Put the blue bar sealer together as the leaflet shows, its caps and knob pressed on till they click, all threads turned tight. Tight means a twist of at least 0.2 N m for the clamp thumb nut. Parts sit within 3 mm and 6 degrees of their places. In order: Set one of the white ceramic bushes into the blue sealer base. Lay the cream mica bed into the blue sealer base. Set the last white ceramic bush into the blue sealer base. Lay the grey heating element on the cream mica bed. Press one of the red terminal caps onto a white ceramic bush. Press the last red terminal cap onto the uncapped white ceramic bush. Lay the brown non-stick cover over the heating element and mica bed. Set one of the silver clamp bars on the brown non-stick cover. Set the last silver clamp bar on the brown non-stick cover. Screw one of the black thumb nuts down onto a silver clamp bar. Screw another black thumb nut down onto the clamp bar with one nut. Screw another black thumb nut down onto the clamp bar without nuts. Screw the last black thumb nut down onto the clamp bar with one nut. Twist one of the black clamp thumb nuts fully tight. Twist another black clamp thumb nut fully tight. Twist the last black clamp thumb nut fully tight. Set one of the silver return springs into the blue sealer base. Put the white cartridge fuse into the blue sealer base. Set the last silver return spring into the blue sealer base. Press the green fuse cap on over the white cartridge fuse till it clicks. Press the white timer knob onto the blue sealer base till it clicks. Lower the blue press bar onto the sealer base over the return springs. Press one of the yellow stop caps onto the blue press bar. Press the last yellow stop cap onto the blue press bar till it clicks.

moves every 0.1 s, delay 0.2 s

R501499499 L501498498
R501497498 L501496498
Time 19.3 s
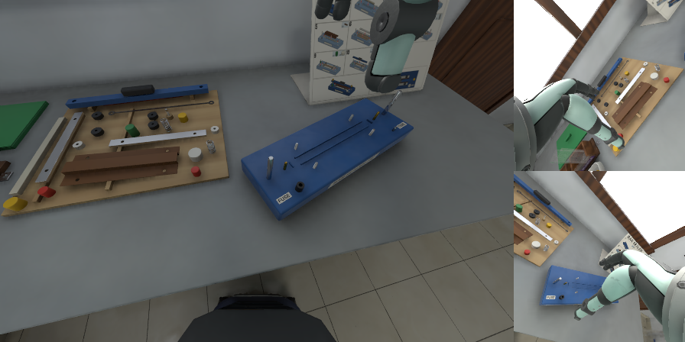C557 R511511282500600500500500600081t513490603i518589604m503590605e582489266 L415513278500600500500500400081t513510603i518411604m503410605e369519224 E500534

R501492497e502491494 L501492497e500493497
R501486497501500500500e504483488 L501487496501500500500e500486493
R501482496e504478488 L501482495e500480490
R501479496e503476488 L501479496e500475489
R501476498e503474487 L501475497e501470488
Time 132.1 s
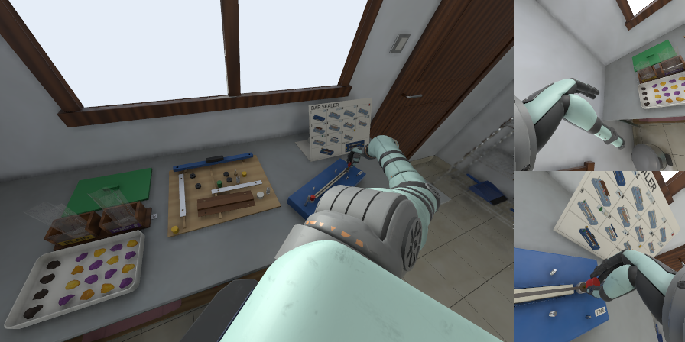C546 R615639402500600500505500600012t513525604i520549605m505550605e594584311 L374528221500600500579500439081t513510603i518411604m503410605e422504141 E448544

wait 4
R500500500501500499500
R500503501501500498500
R500507501
R500508500t499507498
R500507499
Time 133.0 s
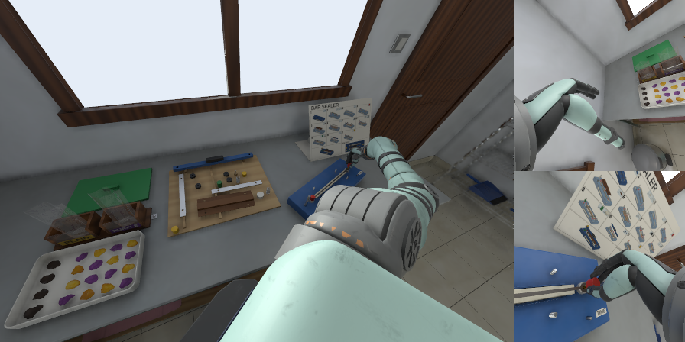C546 R615641403502600500505500600012t513525604i520549605m505550605e594585311 L374528221500600500579500439081t513510603i518411604m503410605e422504142 E448544

R499505499
R500502500
R500500500
hold
hold
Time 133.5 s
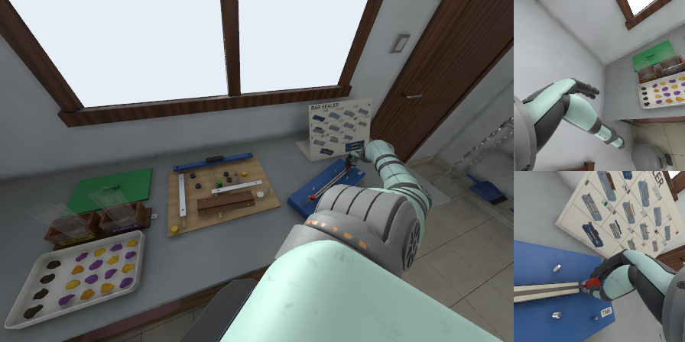C546 R616645403502600500505500600012t512525604i520549605m505550605e593587312 L374528221500600500579500439081t513510603i518411604m503410605e422504142 E448544

hold
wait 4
Rt502518494i499493497m500491496
R500498499t504531486i497486494m499485492
R500498498t506541476i496480490m499479488
R500499498t506540476
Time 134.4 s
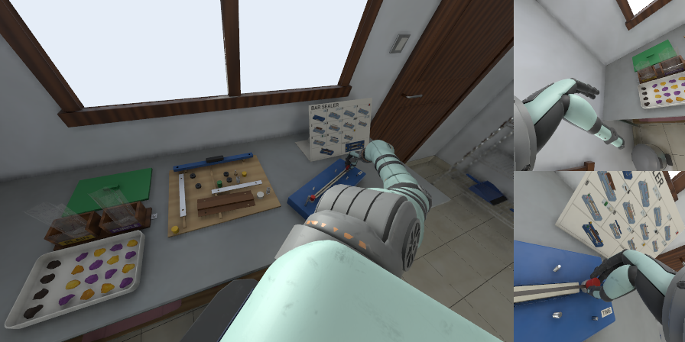C546 R616645403502600500505500600011t512526604i520548605m505550605e593587312 L374528221500600500579500439081t513510603i518411604m503410605e422504142 E448544

R500501499i496479490
R499503500i496479489
R499505500t506537477m500480487
R499508500i495479489
R500511500
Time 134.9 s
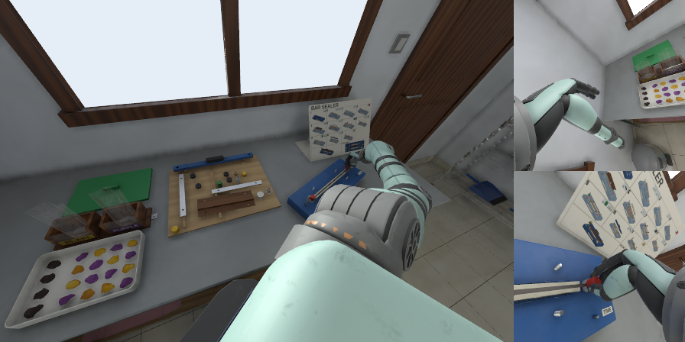C546 R616645403502600501505499600007t512529603i521548605m504549605e593587312 L374528221500600500579500439081t513510603i518411604m503410605e422504142 E448544

R500513500
R500513500
R500514500
hold
hold
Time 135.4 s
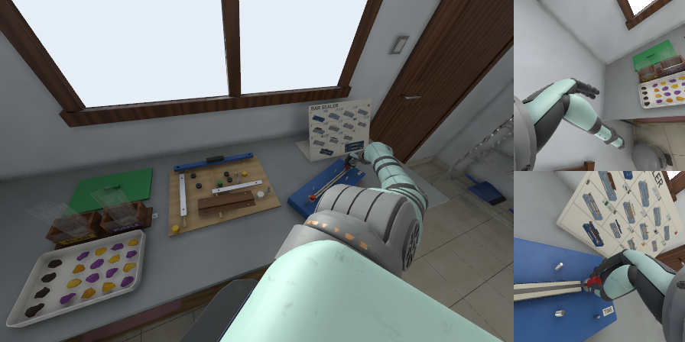C546 R616646404502600502505498600007t511529603i521548605m504549605e592588314 L374529221500600500579500439081t513510603i518411604m503410605e422504143 E448544

R500509500
R500505500 L502498505
R500501500
R499497500
R499496500
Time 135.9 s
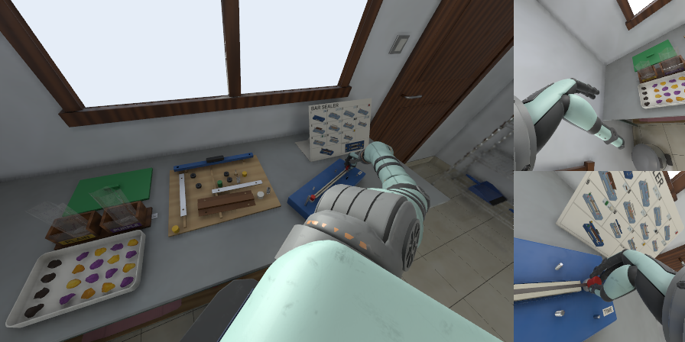C546 R616645403502600501505499600007t511529603i521548605m504550605e592588312 L374528221500600500579500439081t513510603i518411604m503410605e422504142 E448544

R499496500
hold
R499496500
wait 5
Rt504521492i497490496m500489495
R499497500t501500500i500499500m500499500
Rt500499500i500501500m500501500
Rt500499500i500502500m500502500
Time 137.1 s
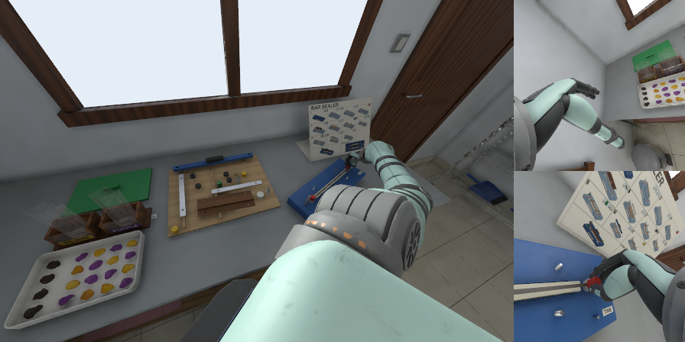C546 R615645402502600501505499600008t510528603i521548605m504550605e593587311 L374528221500600500579500439081t513510603i518411604m503410605e421504141 E448544

Rt500500499i500502500m500503500
Rt500499499i500503500m500503500
R500497499t501493500i500510500m500509500
R500496499t502486500i499515500m501513500
R499491499
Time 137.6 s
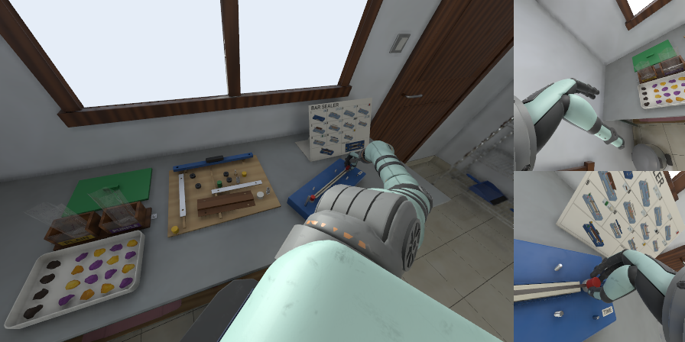C546 R615645402502600500505499600015t510524604i521550605m504553605e593587311 L374528221500600500579500439081t513510603i518411604m503410605e421504142 E448544

R497486499t502493501
R487482495500499500500
R474482490500498501500e511498479
R461488486500497501500t500501500
R453496484500497501500
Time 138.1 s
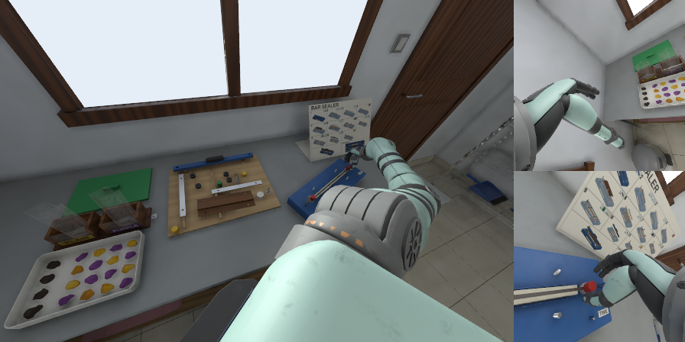C546 R613640401502600500504500600041t512512604i520565605m505565605e596585308 L374528221500600500579500439081t513510603i518411604m503410605e421504141 E448544

R449500483500496501500
R448500483499496501500
R449500483499497502500
R449501483500496502500
R449501483500496501500
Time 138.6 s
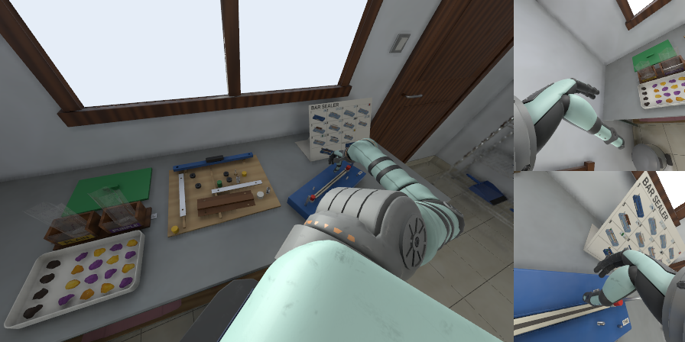C546 R588637393501600501498499600040t513513604i520565605m505566605e599586298 L374528221500600500579500439081t513510603i518411604m503410605e422504142 E448544

R449500483499496501500e493514497
R449500483499496502500e492514500
R449500484500496502500e491513503
R449500484500497501500
R450500484499497501500
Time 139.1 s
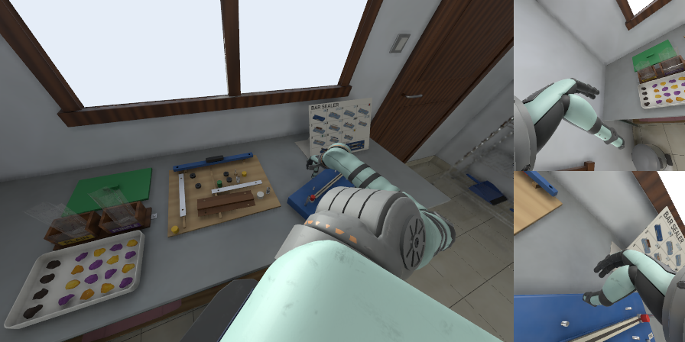C546 R560638384499600500492500600040t513513604i520565605m505566605e597592295 L374528221500600500579500439081t513510603i518411604m503410605e422504142 E448544

R450500483499496501500
R450500483500496501500
R450500484500496501500
R450500484499496501500
R450500484499496501500
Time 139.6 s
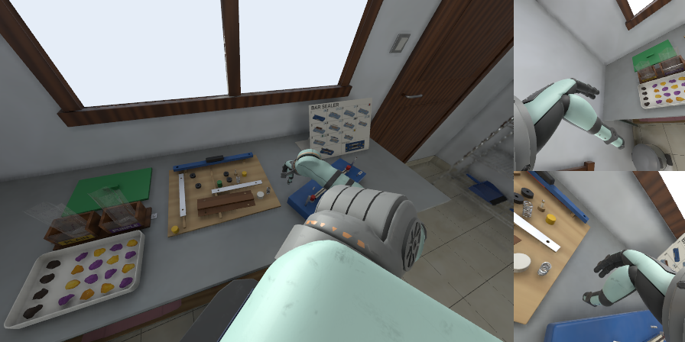C546 R532639375498600500485499599040t513513604i520565605m505566605e589601299 L374528221500600500579500439081t513510603i518411604m503410605e422504142 E448544

R450500483499497501500
R451500483500497501500
R451500484500496501500
R450500484499496501500
R450500483499496501500
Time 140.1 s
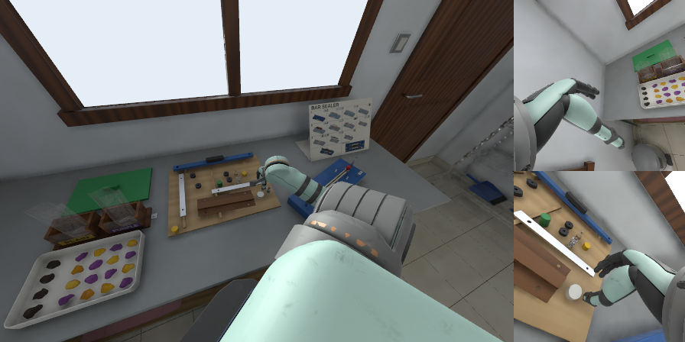C546 R504640365497600500479500598040t513513604i520565605m505566605e574611306 L374528221500600500579500439081t513510603i518411604m503410605e422504142 E448544

R451500483500496501500
R453501484500497501500
R460505486499497501500
R470509490
R484510494500499501500
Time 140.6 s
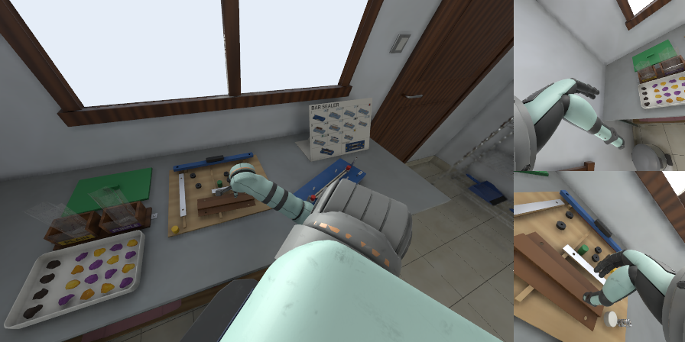C546 R477641356496600499472500596040t513513604i520565605m505566605e552621310 L374528221500600500579500439081t513510603i518411604m503410605e422504142 E448544

R496509498
R502505500
R502502500
hold
hold
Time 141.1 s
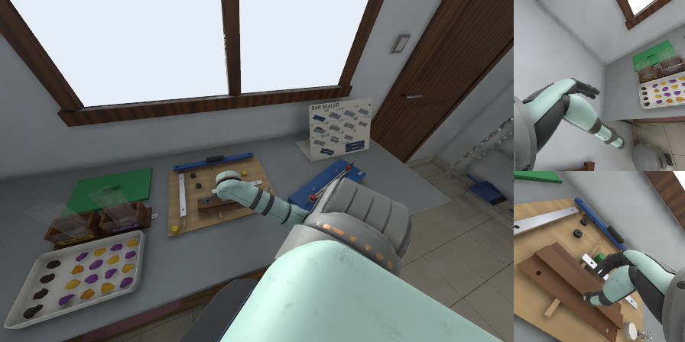C546 R468646353496600499470500596040t513513604i520565605m505566605e546622310 L374528221500600500579500439081t513510603i518411604m503410605e422504142 E448544

hold
hold
R502499500
R503499500
hold
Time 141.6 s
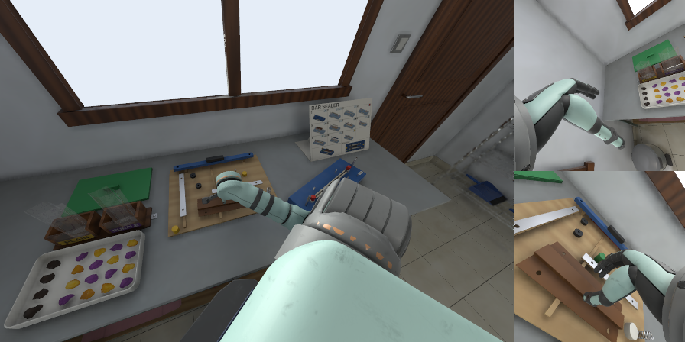C546 R468647353495600498470500596040t513513604i520565605m505566605e546622310 L374528221500600500579500439081t513510603i518411604m503410605e422504142 E448544

hold
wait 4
R504503502
R506510503
R506516503e510496502
R505520503e509497502
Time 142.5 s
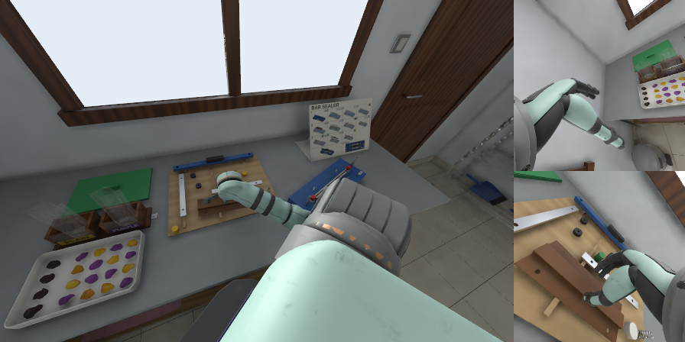C546 R469648354496600498470500596040t513513604i520565605m505566605e547622310 L374528221500600500579500439081t513510603i518411604m503410605e422504142 E448544

R503516501e506499500
R501510500
hold
R501500500
hold
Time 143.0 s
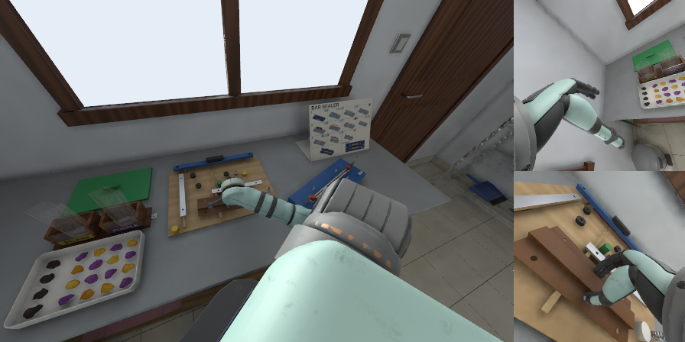C546 R471657355495600498470500595040t513513604i520565605m505566605e551621310 L374528221500600500579500439081t513510603i518411604m503410605e422504142 E448544

hold
Rt500503500i500497500m500497500
Rt500505500i500495500m500495500
Rm500495500
Rt500504500i500495500m500495500
Rt500504500i500496500m500495500
Rt500504500i500496500m500495500
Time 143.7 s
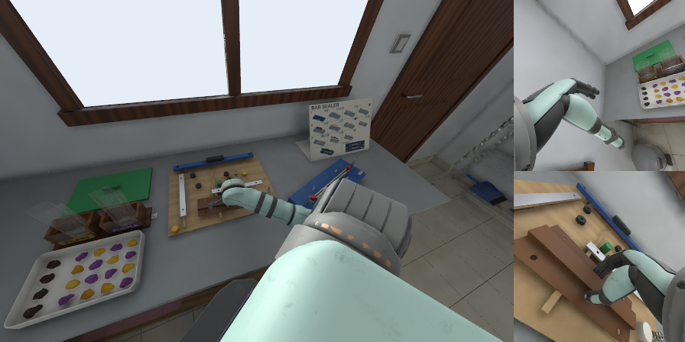C546 R471657355495600498470500596033t513516604i520561605m505562605e551621310 L374528221500600500579500439081t513510603i518411604m503410605e422504142 E448544

Rt500504500i500496500m500495500
Rt500501500i499500500m500499500
R501499499t500505499i499499500m500498499
hold
R501498499t500507499i500496500m500496499
R501492500i500496499
R501484500
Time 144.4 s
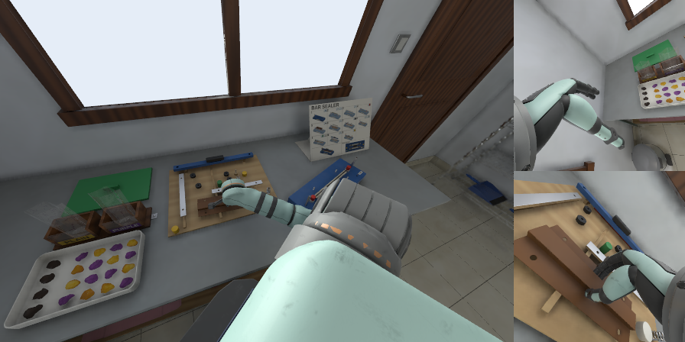C546 R471657355495600498470500595026t513519605i520558605m505558605e551621310 L374528221500600500579500439081t513510603i518411604m503410605e422504142 E448544

R505472500
R511463502
R525464504500498500500e518491505
R539470507500496500500
R548481509500495499500
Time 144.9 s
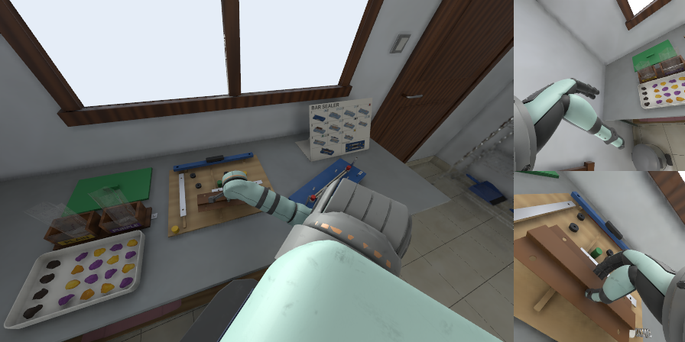C546 R473646355495600498470500596026t512519605i520557605m505557606e551621310 L374528221500600500579500439081t513510603i518411604m503410605e422504142 E448544

R551490510500495499500
R552493510500495499500
R552494510501494499500
R552494509501494499500
R552493509501495499500
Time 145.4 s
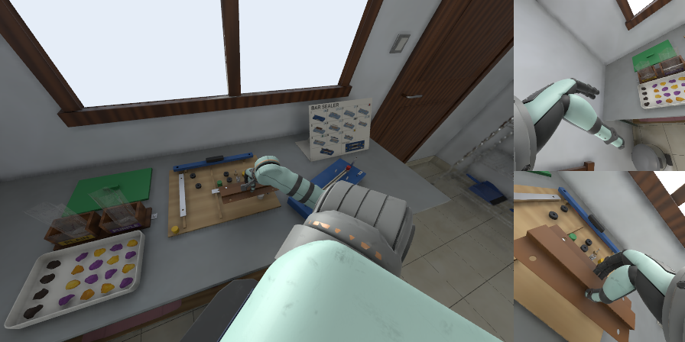C546 R498637361496600498462500592026t512519605i520557605m505557606e575610309 L374528221500600500579500439081t513510603i518411604m503410605e422504142 E448544

R552493510500495499500
R552494510500495499500
R552494510501495499500
R552494510501495499500e519477480
R552494509501495499500
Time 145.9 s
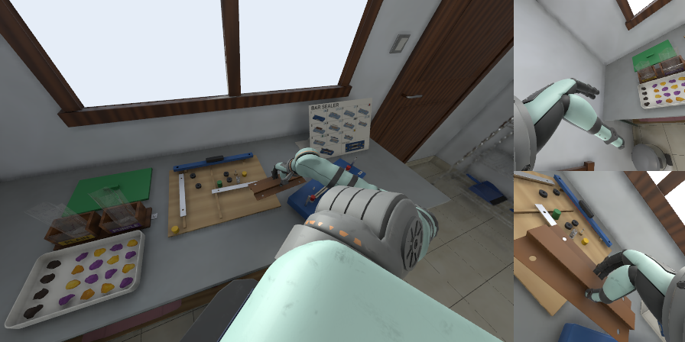C546 R527634366497600498452500588026t512519605i520557605m505557606e596592299 L374528221500600500579500439081t513510603i518411604m503410605e422504142 E448544

R551494509501495499500
R551494510500495499500
R551494510500495499500e506488492
R551494509501495498500e503495493
R551495509501494498500
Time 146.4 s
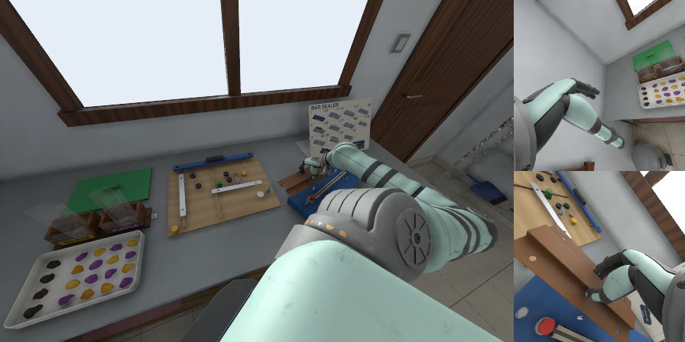C546 R556631372498600499443500582026t512519605i520557605m505557606e604579290 L374528221500600500579500439081t513510603i518411604m503410605e422504142 E448544

R550500509501494499500
R546508509501495499500
R532520506500497499500
R517528503500498499500
R506523501
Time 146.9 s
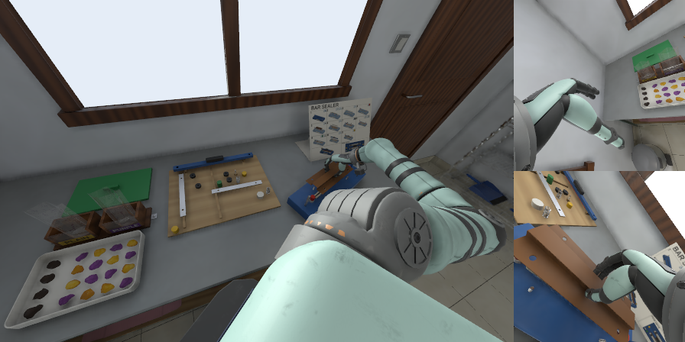C546 R584631378499600501435499576026t512519605i520557605m505557606e604579290 L374528221500600500579500439081t513510603i518411604m503410605e421504142 E448544

R500513500
R499505499
R499501499
hold
hold
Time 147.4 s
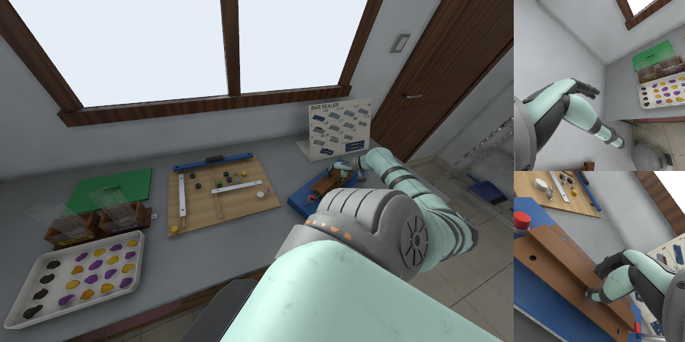C546 R589642379500600500434499575026t512519605i520557605m505557606e601586292 L374528221500600500579500439081t513510603i518411604m503410605e422504142 E448544

hold
hold
hold
R498498500
hold
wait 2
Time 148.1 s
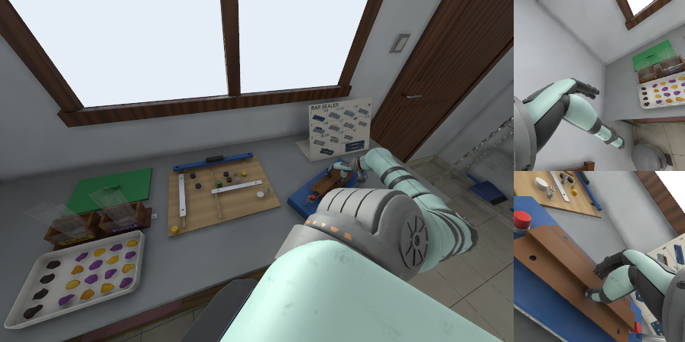C546 R588642379500600500434500575026t512519605i520557605m505557606e601586292 L374528221500600500579500439081t513510603i518411604m503410605e422504142 E448544

Re495511498
R499497500e485529498
Rt502507499i500498500e475540500
Re469540505
Re465538510
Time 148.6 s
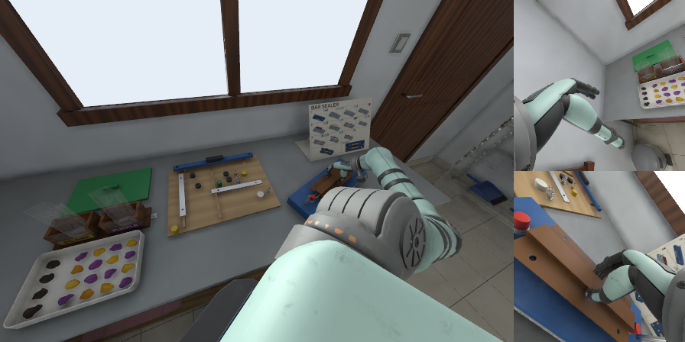C546 R588642379500600501434499575026t512519605i520557605m505557606e598592291 L374528221500600500579500439081t513510603i518411604m503410605e422504142 E448544

Re463534514
Re461529519
Rt499506498e459524524
R499499499e468515520
Re485506510
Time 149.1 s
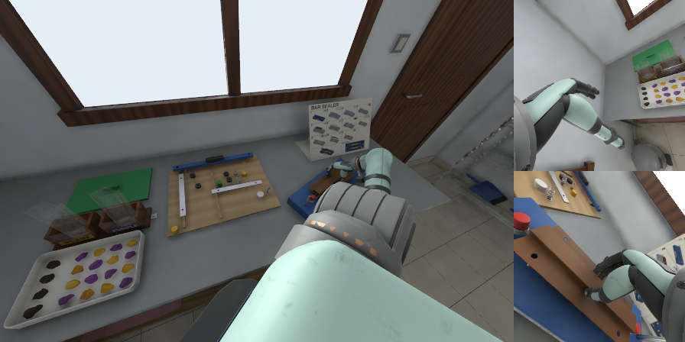C546 R588642379499600501434499575026t514519605i520558606m505557606e579612298 L374528221500600500579500439081t513510603i518411604m503410605e422504142 E448544

hold
hold
hold
hold
hold
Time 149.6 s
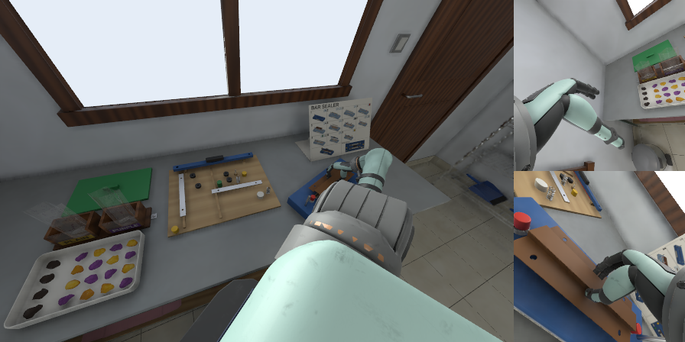C546 R588642379500600500434500575026t513519604i520558606m505557606e570616303 L374528221500600500579500439081t513510603i518411604m503410605e422504142 E448544

hold
R500500500
R501502500501499501500
R500506499501499502500
R500509499
R500510499
R500508499
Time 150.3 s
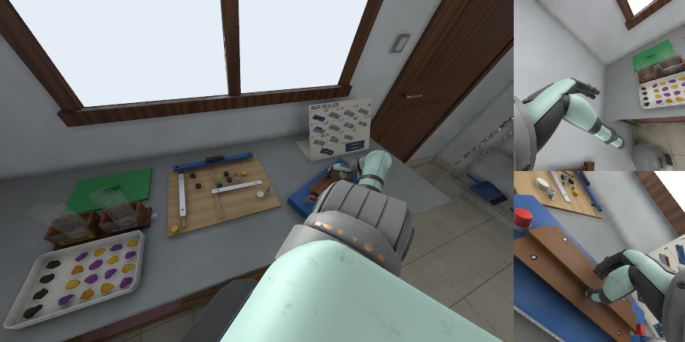C546 R588645379498600501433498575026t513519604i520558606m505557606e570616303 L374528221500600500579500439081t513510603i518411604m503410605e422504142 E448544

R500503500
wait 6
Rt500503500i500499500m500498500
Rt501500500i500499500m500499500
Rt500499500i500501500m500501500
Rt500498500i500502500m500502500
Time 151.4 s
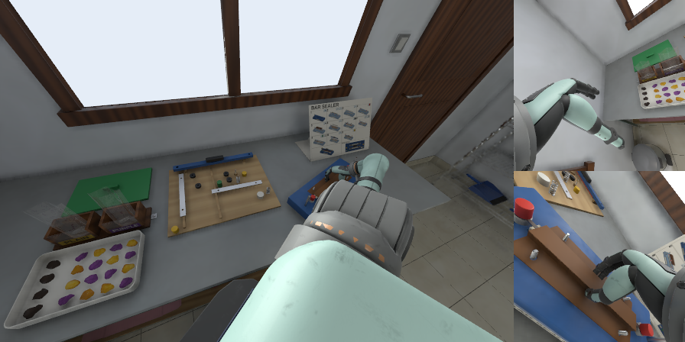C546 R588648379498600501433498575026t513519604i520558606m505557606e569616303 L374528221500600500579500439081t513510603i518411604m503410605e422504142 E448544

Rt500498500i500503500m500503500
Rt500497500i500503500m500503500
Ri500505500m500505500
Rt500499500
Rm500503499
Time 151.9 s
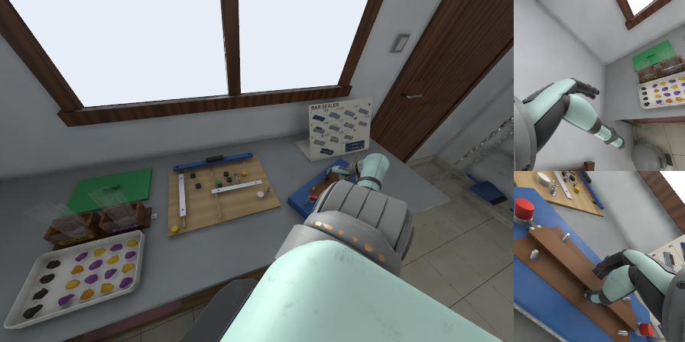C546 R588648379498600501433498575032t513516604i520561606m505561606e569616303 L374528221500600500579500439081t513510603i518411604m503410605e422504142 E448544

Ri500500499m500501499
hold
R500498499
R500494499
R499488499
R491484500500501500500
R476483499500502500500e490507496
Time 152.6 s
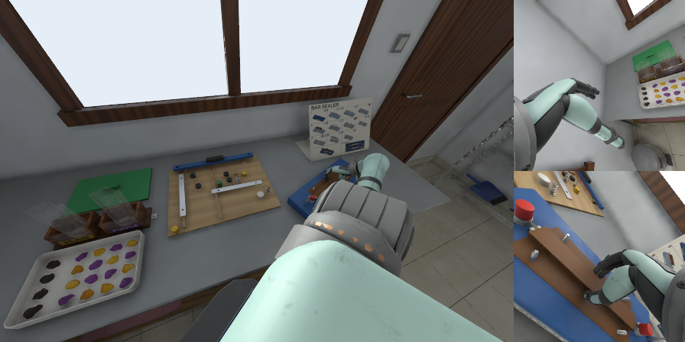C546 R588647379498600501433498575036t513515604i520563605m506564605e569616303 L374528221500600500579500439081t513510603i518411604m503410605e422504142 E448544

R462487499500504500500e481513493
R452494499499505500500e475516491
R446498499499505501500e470516491
R445499499500505501500e467515492
R446500499500505501500e466513493
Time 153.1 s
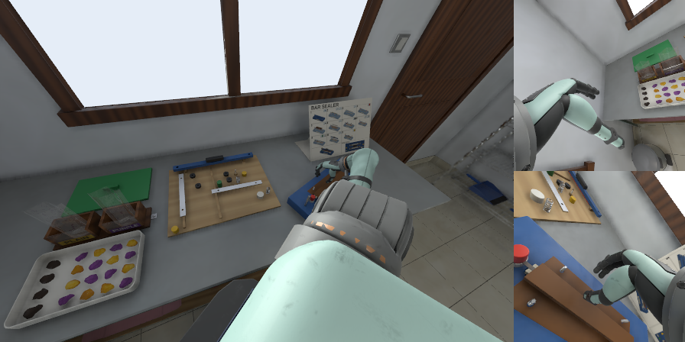C546 R573641378499600501438499578036t513515604i520563605m506564605e562621300 L374528221500600500579500439081t513510603i518411604m503410605e422504142 E448544

R447500498499505501500e466511494
R446500498499506501500e464509494
R446500499500506501500e463507494
R446500499500505501500e463504495
R446500499499505500500e466502494
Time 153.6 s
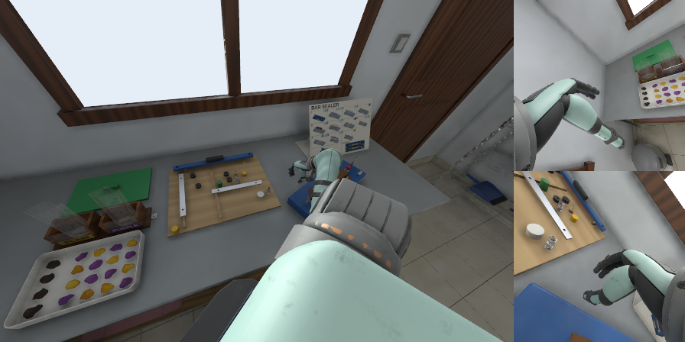C546 R543641378498600500447499585036t513515604i520563605m506564605e543628295 L374528221500600500579500439081t513510603i518411604m503410605e422504142 E448544

R447500499499505500500e480501494
R447499499500505501500e495501495
R447500498500505501500e502500499
R448500498499505501500e503499505
R448500498499505501500e501498511
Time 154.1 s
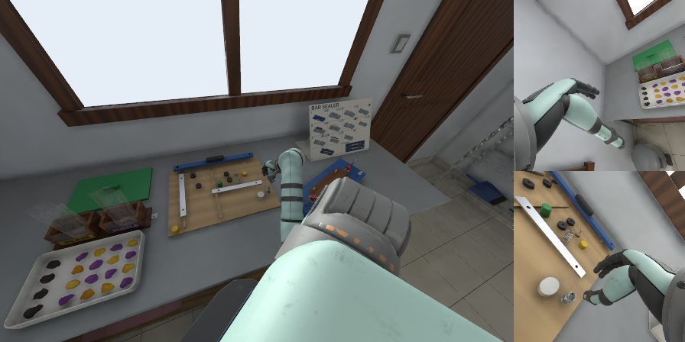C546 R512642377498600500456499590036t513515604i520563605m506564605e530629292 L374528221500600500579500439081t513510603i518411604m503410605e422504142 E448544

R447500499500505501500e499497515
R451503499500505501500e499496517
R459507499500504501500e500495517
R474510499500503501500e504496513
R490511500e509498508
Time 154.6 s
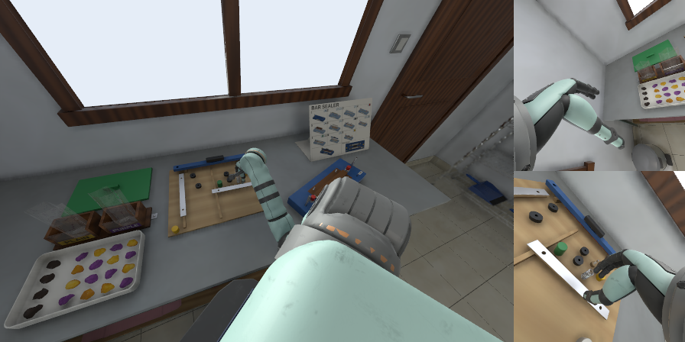C546 R482643376498600499465500594036t513515604i520563605m506564605e529628299 L374528221500600500579500439081t513510603i518411604m503410605e422504142 E448544

R500509500e509499504
R502504500
hold
R501500500
hold
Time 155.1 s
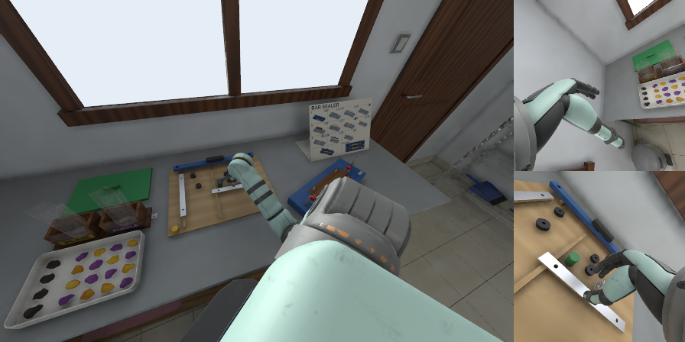C546 R475648376497600499468500595036t513515604i520563605m506564605e532627302 L374528221500600500579500439081t513510603i518411604m503410605e422504141 E448544

hold
hold
hold
hold
R503499499
hold
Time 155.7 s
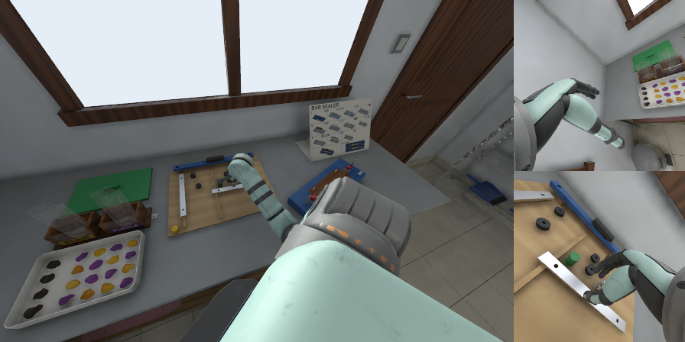C546 R475648376497600499468500595036t513515604i520563605m506564605e532627302 L374528221500600500579500439081t513510603i518411604m503410605e422504142 E448544

hold
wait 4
R501504499
R501511499
R501517499499500500500
R500519498
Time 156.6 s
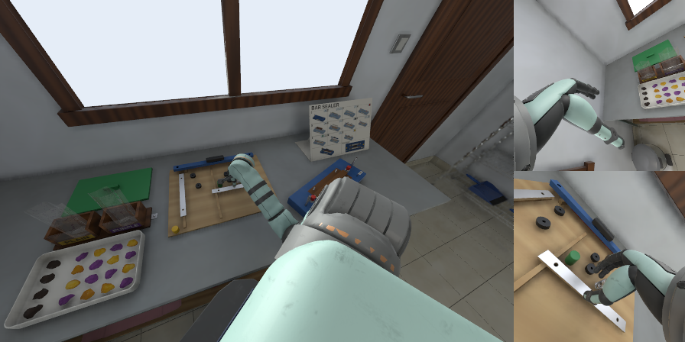C546 R476649376497600499468500595036t513515604i520563605m506564605e533627302 L374528221500600500579500439081t513510603i518411604m503410605e422504142 E448544

R500515498
R501509499
R501503500
R501500500
hold
